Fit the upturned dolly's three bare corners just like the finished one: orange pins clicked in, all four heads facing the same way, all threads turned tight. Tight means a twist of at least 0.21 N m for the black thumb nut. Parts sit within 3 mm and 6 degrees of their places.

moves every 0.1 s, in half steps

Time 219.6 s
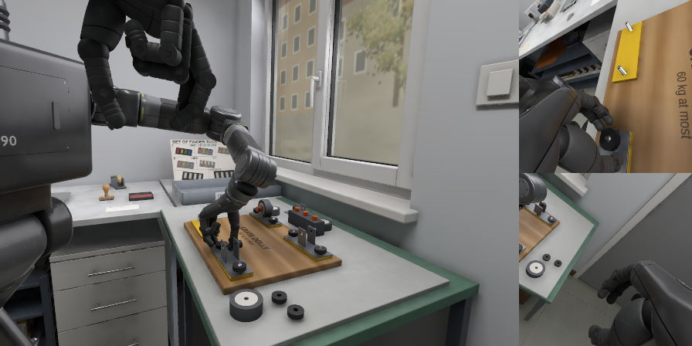C509 R474500314500600500592500540037t515521624i524572625m506573625r490540566l478539559e392438256 L477573413500600499586500450038t516480625i524427625m506427625r490460565l479462558e471499464

hold
Ll500499501
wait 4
L497480503
L496458501499500496500
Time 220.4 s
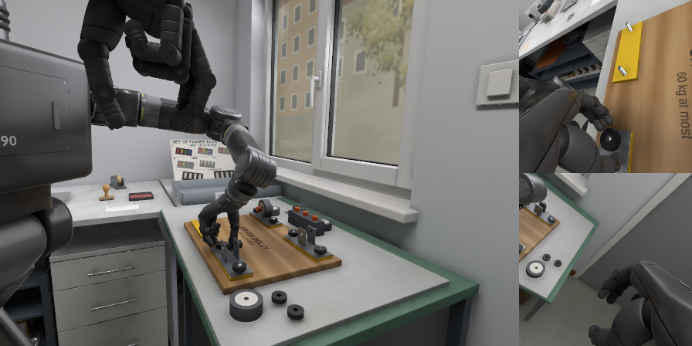C509 R474500314500600500592500540037t515521624i524572625m506573625r490540566l478539559e392438256 L477572413500600499586500449038t516480625i524427625m506427625r490460566l479461559e471499464

L494430502490500482500
L493414504484500469500e472448556
L494422505483500468500e469452553
L494440502486500475500e475466538
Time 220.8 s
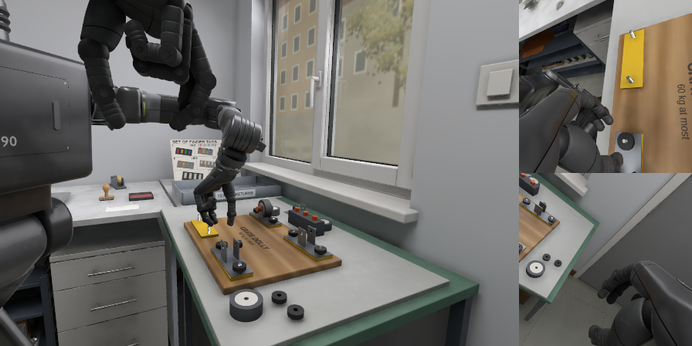C509 R474500314500600500592500540037t515521624i524572625m506573625r490540566l478539559e392439256 L476556413517598490584480450038t516480625i524427625m506427625r490460566l479461559e467490473

L497466503492500488500
hold
hold
hold
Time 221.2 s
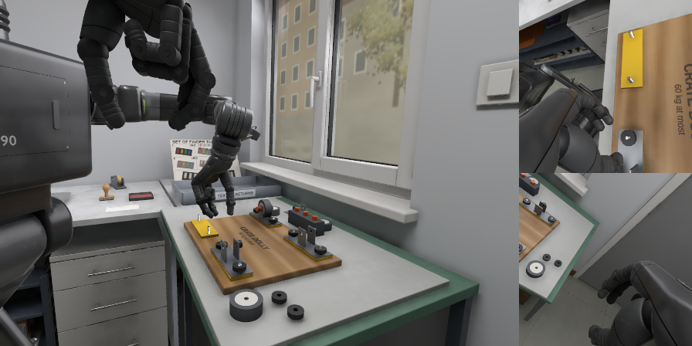C509 R474500314500600500592500540037t515521624i524572625m506573625r490540566l478539559e392438256 L476552413523597487583474451038t516480625i524427625m506427625r490460566l479461559e465488476

hold
hold
B500500505
B501501519
B502502537
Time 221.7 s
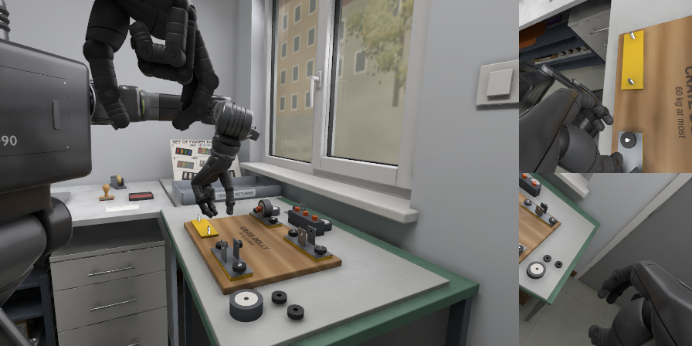C509 R476500316500600500591500542037t515521624i524572625m506573625r490540566l478539559e395438256 L475552415523597487584474453038t516480625i524427625m506427625r490460566l479461559e463488478

B502503551
B502503557
B502503553
B502502541
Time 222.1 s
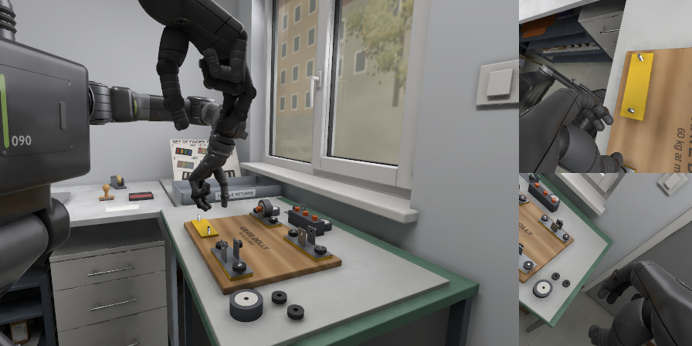C509 R485500333500600500583500555037t515521624i524572625m506573625r490540566l478539559e414438261 L469552431524597491591474467038t516480625i524427625m506427625r490460566l479461559e447488490

B501501521
hold
hold
hold
